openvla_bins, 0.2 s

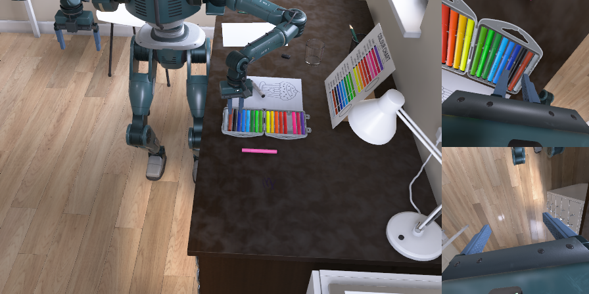R -472 -341 1600, -1 71 70, 100 5 -3, 110. L 53 -136 1740, -1 72 69, -99 11 -13, 27. Base. Camera 1937, 1 -72 -70

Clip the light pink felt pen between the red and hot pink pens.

128 128 128 128 128 128 255 141 140 109 128 91 92 63 128 128 128
